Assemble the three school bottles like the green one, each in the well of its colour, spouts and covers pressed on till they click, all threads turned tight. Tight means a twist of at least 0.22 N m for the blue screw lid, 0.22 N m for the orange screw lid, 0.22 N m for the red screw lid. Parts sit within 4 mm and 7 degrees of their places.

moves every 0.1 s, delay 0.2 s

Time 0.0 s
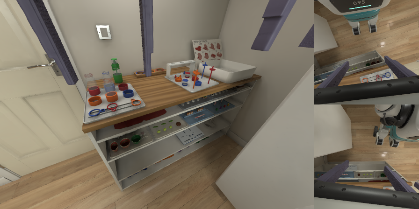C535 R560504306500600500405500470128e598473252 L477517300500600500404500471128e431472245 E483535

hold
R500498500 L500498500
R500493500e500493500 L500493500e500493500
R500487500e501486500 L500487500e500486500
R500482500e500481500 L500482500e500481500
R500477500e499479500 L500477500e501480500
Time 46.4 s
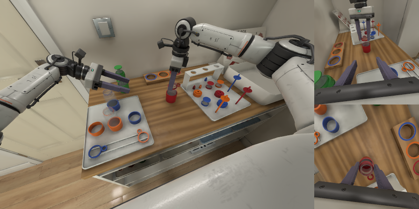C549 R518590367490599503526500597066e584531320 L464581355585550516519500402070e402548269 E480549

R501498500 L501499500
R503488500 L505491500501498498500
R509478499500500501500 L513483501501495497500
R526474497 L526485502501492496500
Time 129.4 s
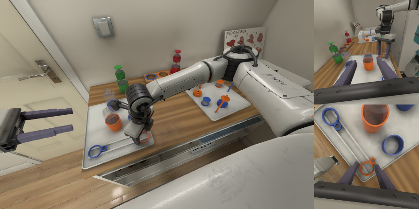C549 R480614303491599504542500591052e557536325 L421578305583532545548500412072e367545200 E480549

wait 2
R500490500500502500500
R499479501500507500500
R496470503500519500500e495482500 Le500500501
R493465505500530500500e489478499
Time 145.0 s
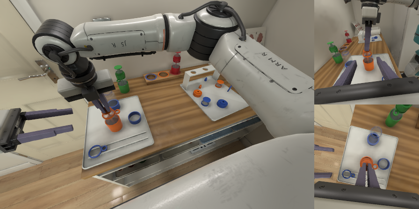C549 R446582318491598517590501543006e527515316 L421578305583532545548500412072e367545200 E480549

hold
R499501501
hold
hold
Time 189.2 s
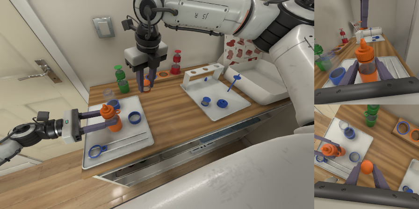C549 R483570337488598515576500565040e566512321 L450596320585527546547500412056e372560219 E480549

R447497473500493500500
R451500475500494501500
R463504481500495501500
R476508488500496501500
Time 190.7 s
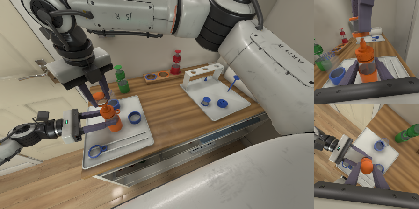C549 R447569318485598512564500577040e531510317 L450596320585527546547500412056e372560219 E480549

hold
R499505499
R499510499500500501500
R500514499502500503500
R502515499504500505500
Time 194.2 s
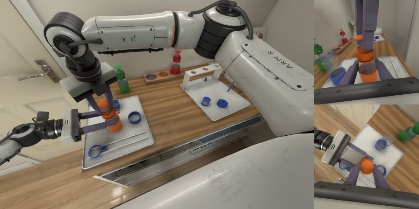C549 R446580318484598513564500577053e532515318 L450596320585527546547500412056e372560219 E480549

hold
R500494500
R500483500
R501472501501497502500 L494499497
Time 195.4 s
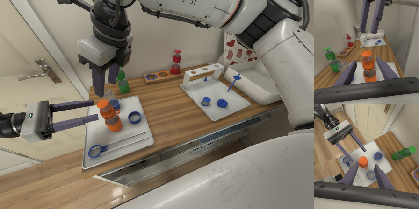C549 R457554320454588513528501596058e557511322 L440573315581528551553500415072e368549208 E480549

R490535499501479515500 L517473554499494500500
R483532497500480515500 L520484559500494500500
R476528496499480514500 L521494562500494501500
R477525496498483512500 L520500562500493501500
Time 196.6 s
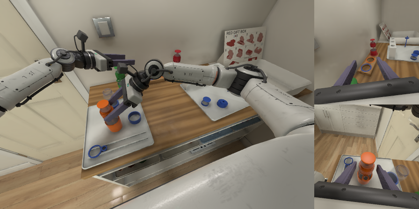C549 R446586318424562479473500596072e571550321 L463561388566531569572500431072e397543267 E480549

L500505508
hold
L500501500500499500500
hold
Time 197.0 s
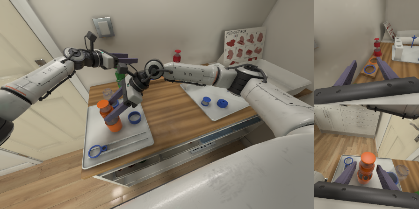C549 R446586318425562479473500596072e571550321 L465564395564531570574500433072e408544274 E480549

hold
R500509499
R500517498
R500521499
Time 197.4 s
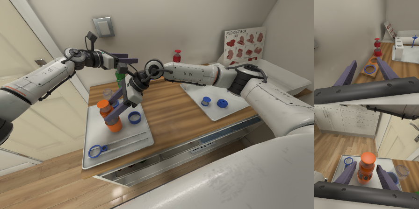C549 R446586318424562479473500596072e571550322 L465564395563531571575500434072e408544274 E480549

R501520500
R500516500
R500512500
hold
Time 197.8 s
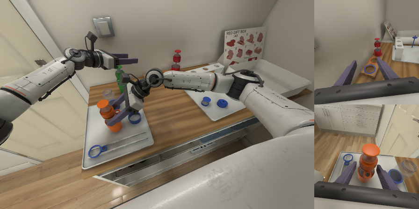C549 R446595317424562479473500596072e571554320 L465564395563531571575500434072e407544274 E480549

R500502500
hold
R500500500500500500478
hold
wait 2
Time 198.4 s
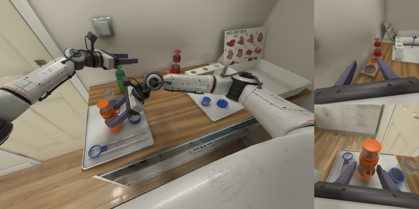C549 R446597317424562479473500596072e571555320 L465564395563531571575500434072e407544274 E480549

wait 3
R500500500500500500490
hold
hold
R502488499
R505475500501502500500
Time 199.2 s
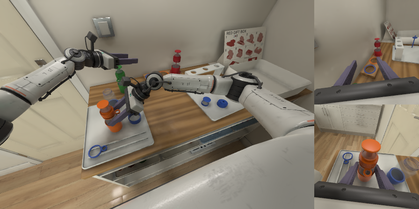C549 R446597317424562479473500596057e571555320 L465564395563531571575500434072e407544274 E480549

R519467508501509500500
R533466517500514500500e538475495
R541470531499517500500
R542478543499518500500 L500500500
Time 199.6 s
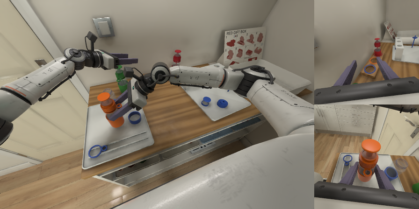C549 R452586320423562487483499598057e576550320 L465564395563531571575500434072e408544274 E480549

R541485551500518500500
R539489556500519500500
R538493558500519500500
R537495559500519500500
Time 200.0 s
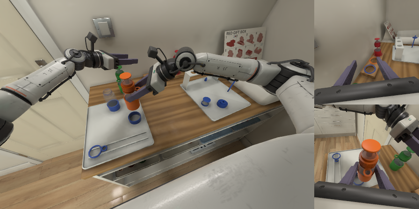C549 R473577343423562511514500599057e596542313 L465564395563531571575500434072e407544274 E480549

R536497560500519500500e512493493
R535499561500519500500
R534500561501519500500
R533501562501519500500
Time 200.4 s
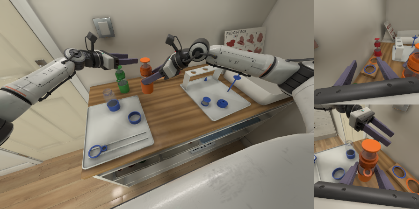C549 R489575370429562532542501591057e602540310 L465564395563531571575500434072e407544274 E480549

R531503562500519500500
R530505563500519500500
R527507564501519500500
R523509563501519499500
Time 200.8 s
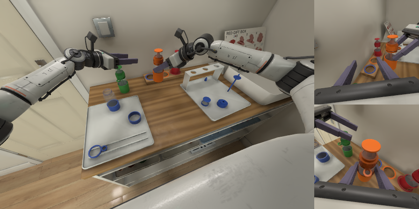C549 R503577397441563551566501575057e598540312 L465564395563531571575500434072e407544274 E480549

R517514559501518499500e469500516
R510516553501516500500
R502516537501512500500
R497516520501507500500
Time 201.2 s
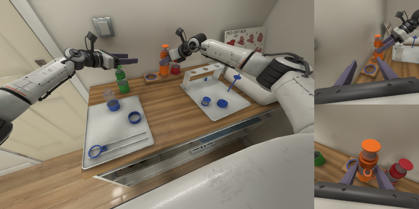C549 R512582424457563565584501555057e585541319 L465564395563531571575500434072e407544274 E480549

R496509509501503500500
R497503502
hold
R499499499500500500500
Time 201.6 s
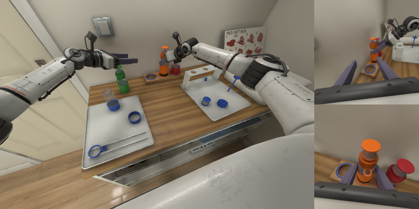C549 R511587429461562568587501549057e579543321 L465564395563531571575500434072e407544274 E480549

hold
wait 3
R499500500
R498499500
hold
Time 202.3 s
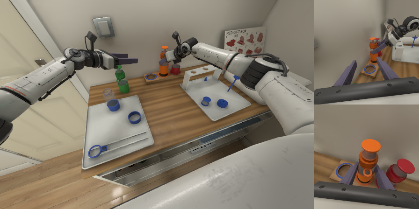C549 R511587429461562568587501549057e579542321 L465564395563531571575500434072e407544274 E480549

R500499500
hold
hold
R500505499
R499510498
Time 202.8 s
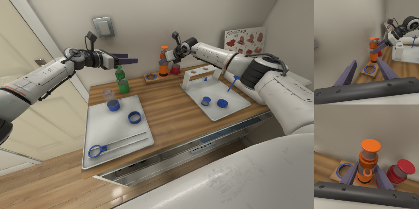C549 R511587429461562568587501549057e579542321 L465564395563531571575500434072e407544274 E480549

R499511499
R500511500
R500510500
R500509500
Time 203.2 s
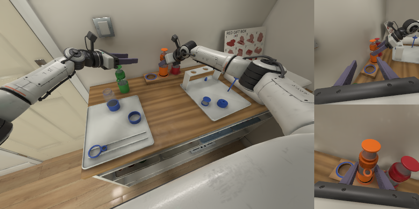C549 R510591429461562568587501549057e578544321 L465564395563531571575500434072e407544274 E480549

R500509499
R500510499
R500512499
hold
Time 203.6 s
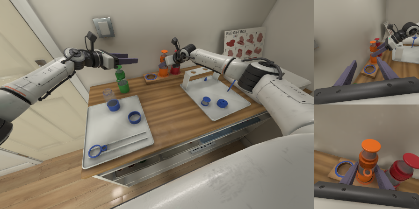C548 R511593429461561569587501549057e578546321 L465564395563531571575500434072e407544274 E480549

R499513499
hold
hold
R499503499
R499495499
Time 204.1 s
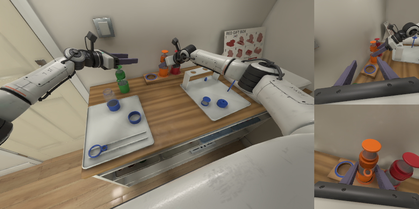C548 R511593429460561569587501549057e579546321 L465564395563531571575500434072e407544274 E480549

R499491499
R499489499
R500493500
hold
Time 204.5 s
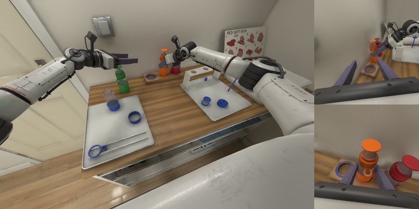C549 R510590429461562568587501549057e579544321 L465564395563531571575500434072e407544274 E480549

hold
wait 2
R501500499
hold
hold
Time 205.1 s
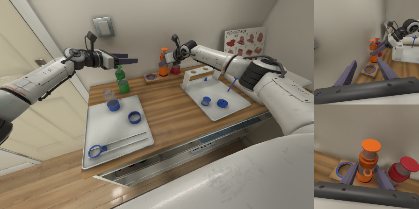C549 R511589429461562568587501549057e579544321 L465564395563531571575500434072e407544274 E480549

hold
R501504500
R501508500
R500509500
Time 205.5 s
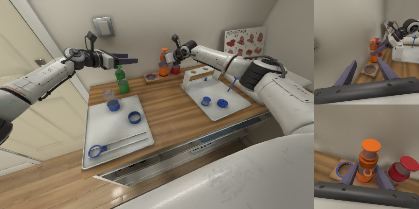C549 R511590429461562568587501549057e579544321 L465564395563531571575500434072e407544274 E480549

R499508500
R500509499
R500509499
R500505499
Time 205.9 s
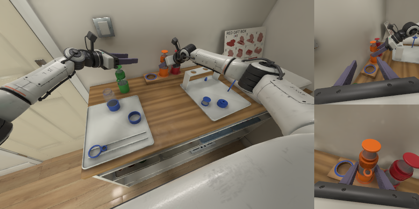C549 R511594429461562568587500549057e579546320 L465564395563531571575500434072e407544274 E480549

R500502499
hold
hold
R500501499499500500513
hold
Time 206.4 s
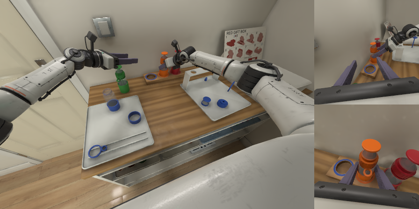C549 R511596429461562568587500549057e578547320 L465564395563531571575500434072e407544274 E480549

hold
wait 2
R500499500
R502495496 L501494499
R507488488 L503482496499501500500
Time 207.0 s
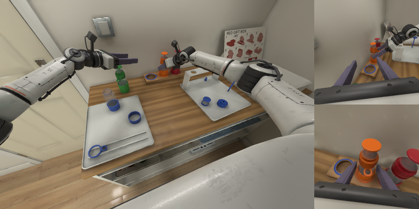C549 R511596429461562568587501549070e578547320 L465564395563531571575500434072e407544274 E480549

R509479477500500499500 L510474486496504501500
R508472467498500499500 L520475472493508501500e488472494
R496470460496499498500 L525483460492509501500
R477470457495499497500 L527493453492510502500
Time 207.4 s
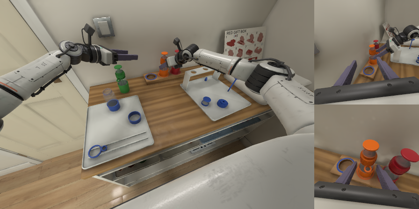C549 R513591423462563568587500549070e586544318 L467557392565534568573499432072e406539273 E480549

R463474457493500496503 L526502450493509502500
R457476458493500496500 L523505449495507502500
R454478458493499496500 L520507448497505502500
R453480459493499496500 L518508448499502502500
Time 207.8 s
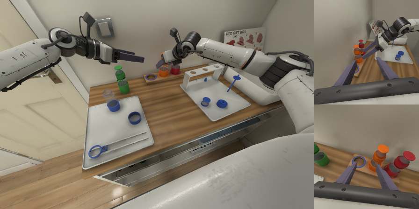C549 R503578403465570562587500549070e587537318 L479555370572543554562492422072e395529266 E480549

R460485467494500496500e468484509 L514508457500499502500
R474492479496500498500e477488506 L508506472501499501500
R484496487497500499500e485492503 L504504484501498500500
R487497490498499499500e488495502 L503504487501498500500e499481493
